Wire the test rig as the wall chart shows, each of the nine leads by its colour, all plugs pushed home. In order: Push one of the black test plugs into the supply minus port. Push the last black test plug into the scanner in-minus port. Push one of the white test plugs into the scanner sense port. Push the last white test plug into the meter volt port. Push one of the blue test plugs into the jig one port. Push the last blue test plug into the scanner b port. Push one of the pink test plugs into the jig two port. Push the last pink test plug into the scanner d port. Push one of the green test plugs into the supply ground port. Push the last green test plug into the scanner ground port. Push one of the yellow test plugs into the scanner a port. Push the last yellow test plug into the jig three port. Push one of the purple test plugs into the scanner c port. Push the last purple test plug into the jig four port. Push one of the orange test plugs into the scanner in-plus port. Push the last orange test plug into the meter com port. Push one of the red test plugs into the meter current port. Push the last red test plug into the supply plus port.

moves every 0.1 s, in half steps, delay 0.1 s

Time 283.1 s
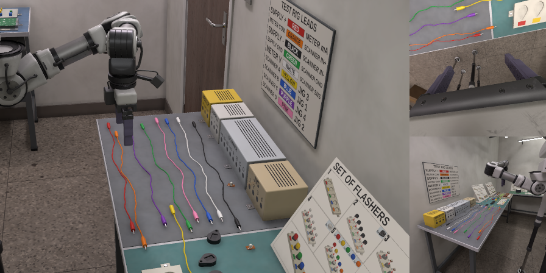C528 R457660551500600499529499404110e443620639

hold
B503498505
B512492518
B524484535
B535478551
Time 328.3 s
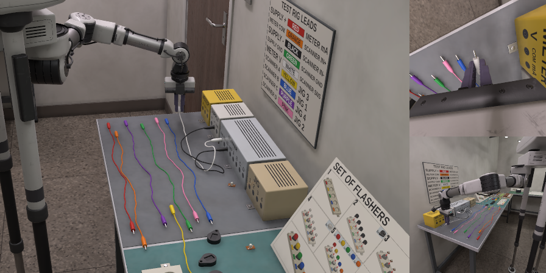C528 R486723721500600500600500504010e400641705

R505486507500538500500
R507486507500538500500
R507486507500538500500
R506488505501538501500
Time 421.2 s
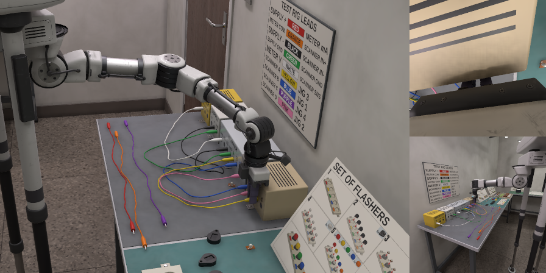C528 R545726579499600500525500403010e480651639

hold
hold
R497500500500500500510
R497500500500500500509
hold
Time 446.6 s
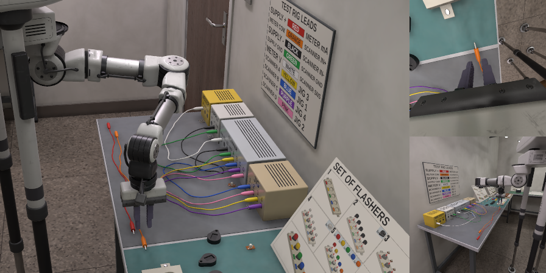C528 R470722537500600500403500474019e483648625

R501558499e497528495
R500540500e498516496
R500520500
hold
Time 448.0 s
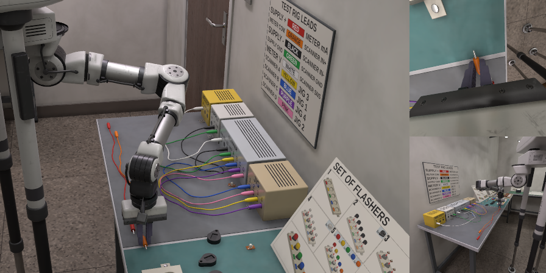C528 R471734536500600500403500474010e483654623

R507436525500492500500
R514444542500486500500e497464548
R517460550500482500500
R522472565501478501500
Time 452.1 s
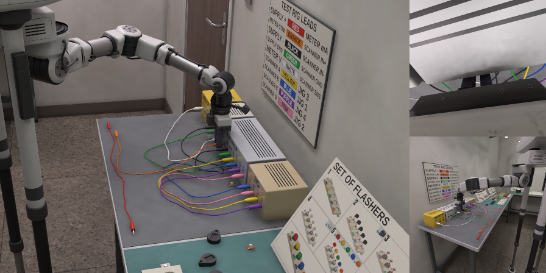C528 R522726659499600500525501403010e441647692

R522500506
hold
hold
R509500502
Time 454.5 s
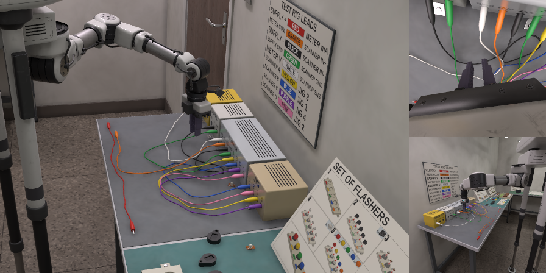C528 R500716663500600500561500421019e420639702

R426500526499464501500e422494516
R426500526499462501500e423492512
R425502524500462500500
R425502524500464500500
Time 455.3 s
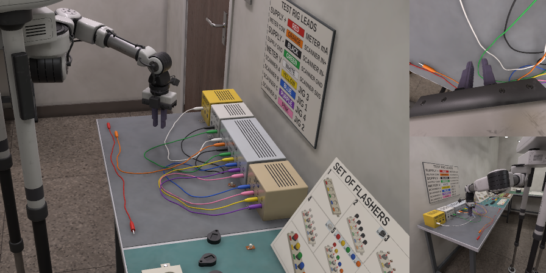C528 R468717674500600500593500463019e386638705

R426500526499464501500e415490484
R426500526499464501500e414490480
R426502526500464500500
R425504524500464500500
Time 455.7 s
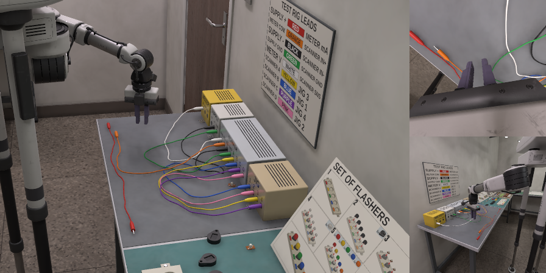C528 R452717679500600500599500489019e368635702

R428500524500464500500
R433500524500466500500
R445500520500472500500
R460500515499480501500
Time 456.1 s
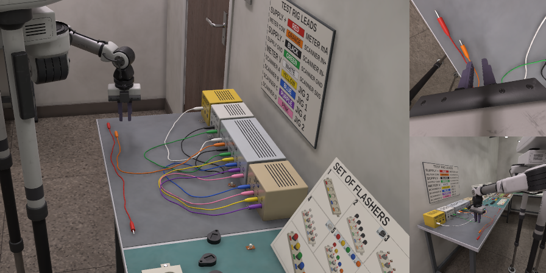C528 R437717684500600500599499515019e350635694

R478500507499490501500e479492487
R490500502500496500500e497492495
hold
R500500500
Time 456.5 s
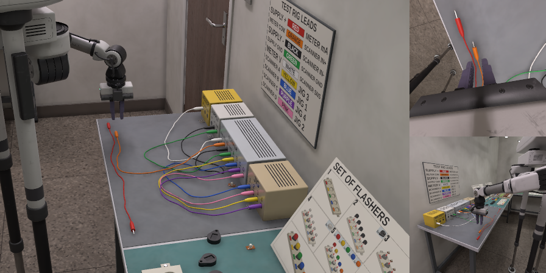C528 R431717686500600500597500525019e345634691

hold
R500506500499500504500
R497518500499500510500
R496532502497500516500
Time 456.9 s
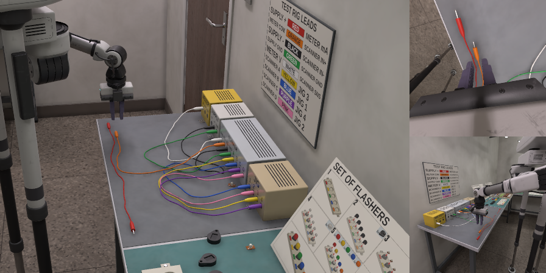C528 R431718686498600499597502525019e345633691

R494544500494502522500
R496554499494502522500
R497558500498500514500
R499550501
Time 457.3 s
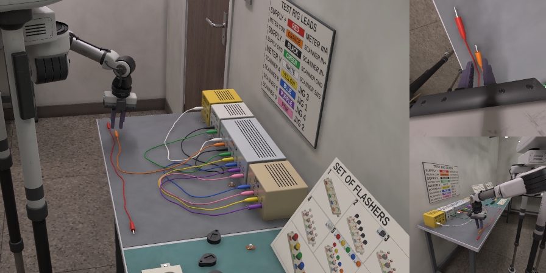C528 R430728686484599496596516524019e354637696

R500536500e512514505
R500520500e506504502
R500508500e500504500
Re500504500
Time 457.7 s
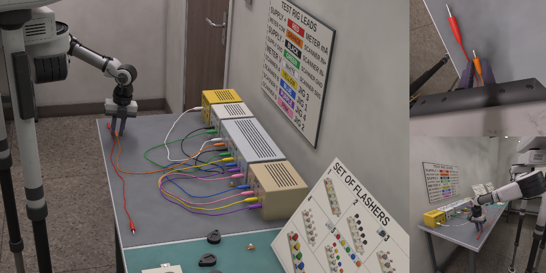C528 R430734686483599496595517524018e357641698

hold
hold
R500506500499500501482
hold
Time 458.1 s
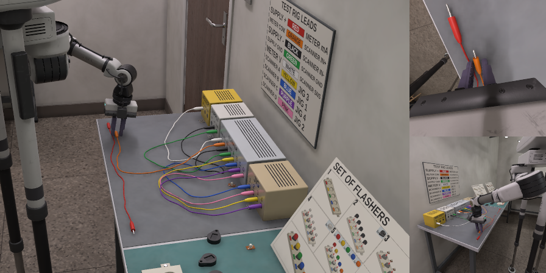C528 R430734686484599496596517524018e357641698

hold
hold
hold
hold
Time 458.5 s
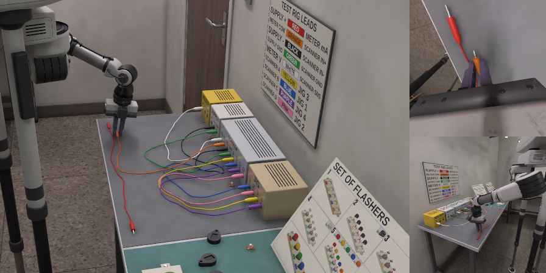C528 R430734686483599496595517524010e357641698

R497492500
R497470500
R507448504501506499500
R519440509501512499500
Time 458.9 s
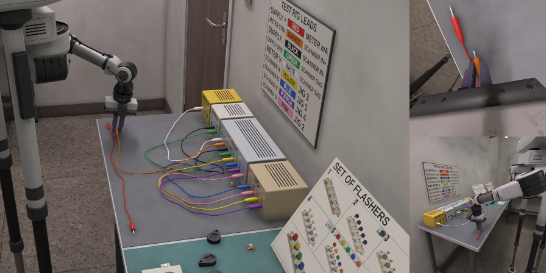C528 R430730686483598496596517524010e357640698

R529450515500518497500
R537466519500524497500
R544476523500528497500
R554480526500534497500e542488516
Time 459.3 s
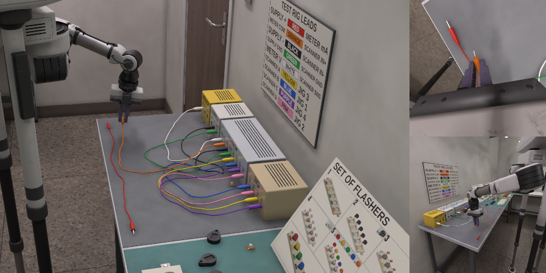C528 R437721690485599499598515509010e359634699

R560484529501538496500e548490515
R561488530501538496500e543496514
R560494532501538496500e542502513
R560496532500538494500e549504511
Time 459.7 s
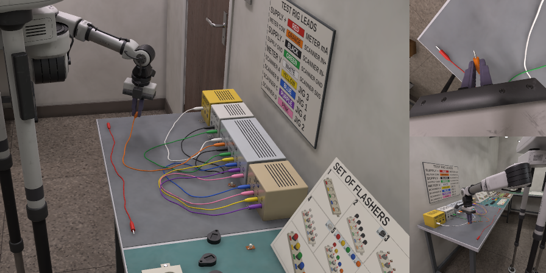C528 R448718695487599502598513486010e369633702

R560498532498538496500
R560500532498538496500
R561502530500540494500
R561500530500540494500
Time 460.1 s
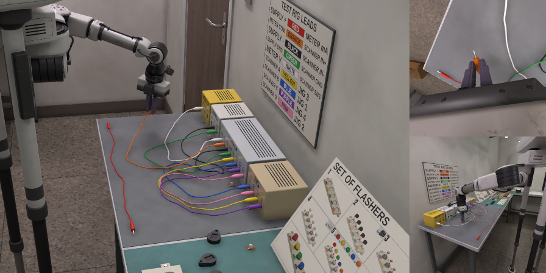C528 R462717703491600504589509456010e379634704

R561498530498538496500e549506506
R560500532498538496500e550504504
R560500532498538496500
R560500529498538496500
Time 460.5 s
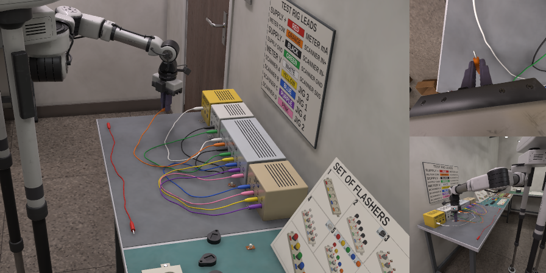C528 R475718709495600504573506432010e389636705

R561498530497538497500
R560500532497540497500
R557506529497540497500e549510498
R554514526497538497500
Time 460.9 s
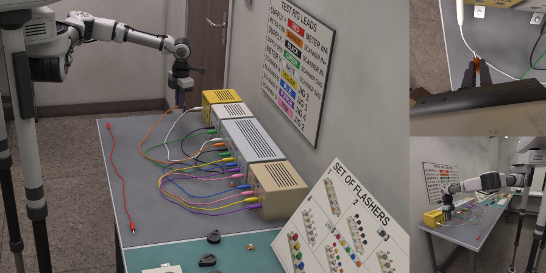C528 R487717716498600502551503414010e399640705

R548526521497536497500
R539540513497532497500
R532540509500524497500
R530522508501512499500
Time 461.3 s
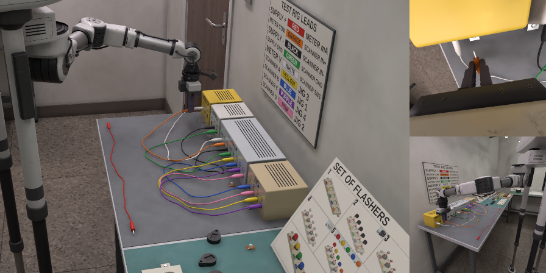C528 R497724720500600500529500404010e409644704

R523506507500504500500
R511500502
R503500500
hold
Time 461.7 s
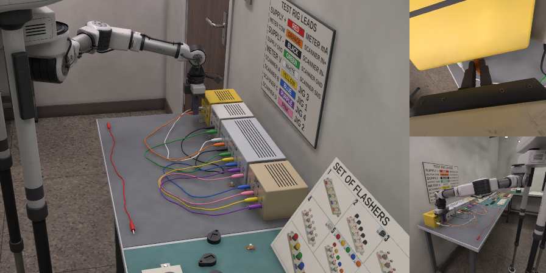C528 R500726721500600500525500403010e414647703

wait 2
R504500501
R510502504501502499500
R514502505
R516500503
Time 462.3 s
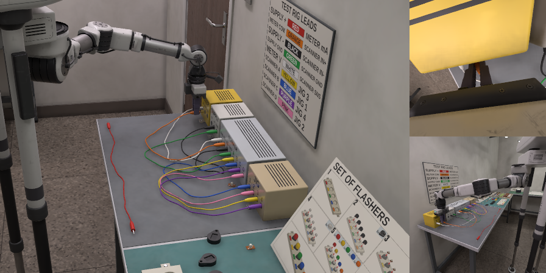C528 R502726721501600500525500403010e415647703

R517500505e518494495
R520500504
R522500506
R523500504
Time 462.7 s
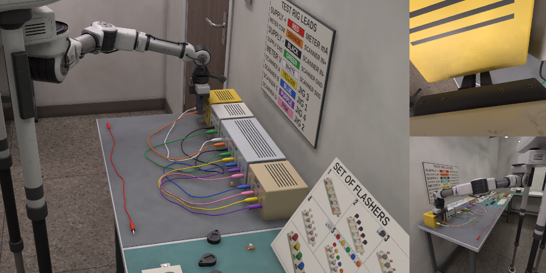C528 R505726722501600500525500403010e419647702

R522500506
R519500503
R517500505
R516500503
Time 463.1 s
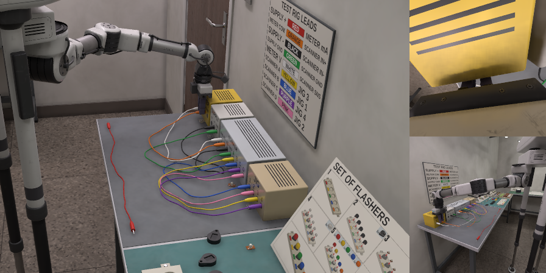C528 R507726722499600499525500403010e422648701

R507500501
R499500499
R499500499
R499500499
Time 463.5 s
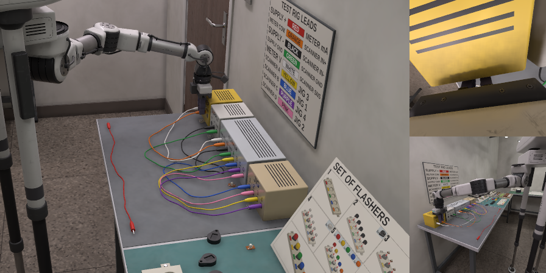C528 R507726722500600500525500403010e421647701

hold
hold
R499500499500500500510
R499500499500500500509
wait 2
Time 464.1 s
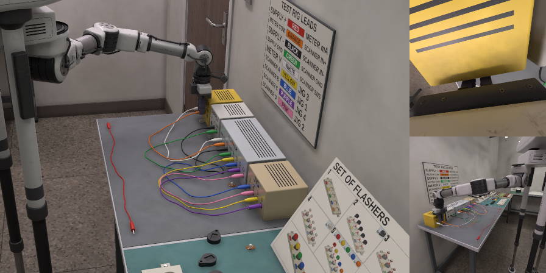C528 R507726722501600501525500403010e420647701

hold
hold
R497488500
R494468498500498500500
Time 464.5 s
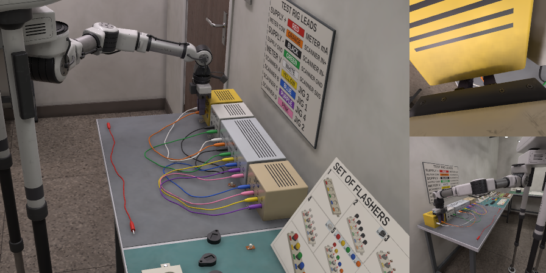C528 R506726722501600500525500403019e420647701

R486458495500494500500
R476464494500488500500e468472509
R461472492500480500500e462474512
R450480488499474501500e450478512
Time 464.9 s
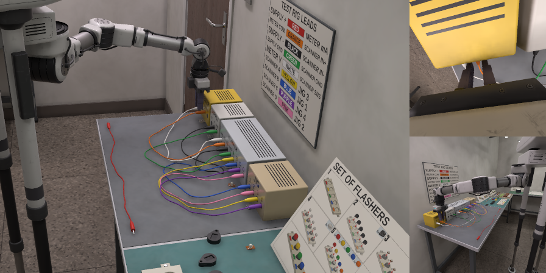C528 R503719721501600501529500404019e416643703

R440488487499468501500
R435494486500464500500
R431502484500464500500
R431502484497464500500
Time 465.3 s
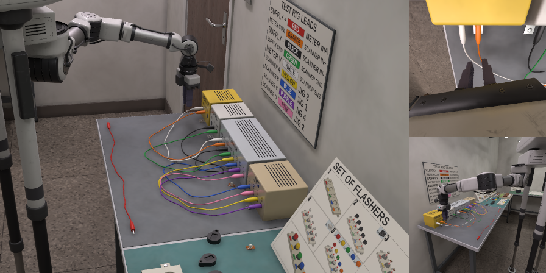C528 R492716719501600501550501413019e403640705

R431502484497464500500
R431502484499464501500e438484498
R431502484499464501500
R433502486499462501500
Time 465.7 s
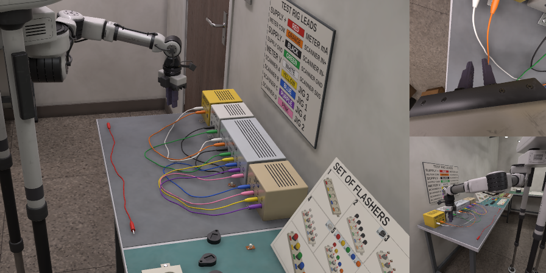C528 R477716715501600501571500429019e389638705

R433500486500462500500
R431502484500464500500e436490488
R432502483499464501500e440488487
R432502483499464501500e439490484
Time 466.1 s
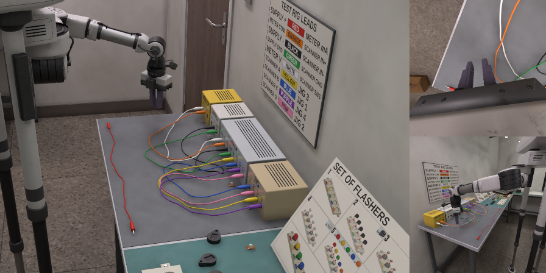C528 R462717712500600501587500451019e375636703

R431502484497464500500e435494480
R433502486499464499500
R433502486500464500500
R431502484499464501500
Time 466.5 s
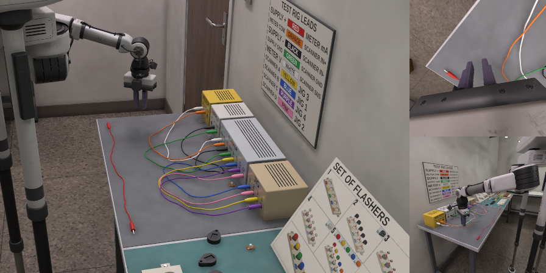C528 R448717708501600500597499476019e361635699

R431500484499464501500
R431500484500464500500e440488465
R434502484500464500500e441488464
R438502485499466501500e444492464
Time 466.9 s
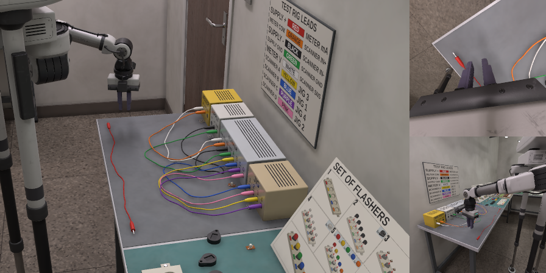C528 R434717705500600500600500503019e347634692

R448502489499472501500e456494469
R463500494500480500500
R478500494500488500500
hold
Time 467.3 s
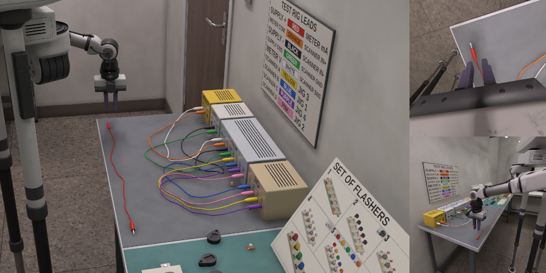C528 R423717703500600500597500523019e338632686

hold
hold
R499516501
R496532502
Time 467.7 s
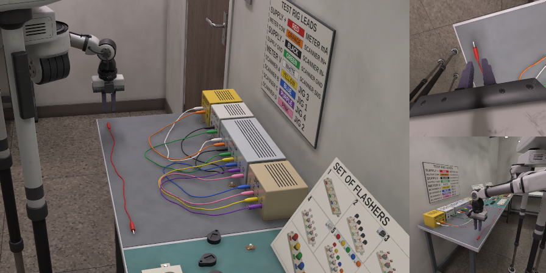C528 R422717702500600500597500525019e337632685

R496548502
R496556502500502500500
R497558500
R499550499e506522505
